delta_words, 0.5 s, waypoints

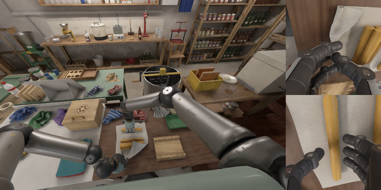R -96 777 350, 1 100 -1, 3 -1 -100, 32, tips 0 -25 145, 23 24 147, 0 24 147, -23 24 147. L -125 749 115, 18 95 25, -16 -22 96, 0, tips 0 5 145, 23 5 144, 0 -10 150, -23 5 144. Base. Camera 817, 0 73 69, 100 0 0

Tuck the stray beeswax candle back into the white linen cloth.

R left 1 down 19 near 1 close 1t500500500i500499500m500499500r500499500 L right 0t500488494i500500500m500516493r500500500 B500500500
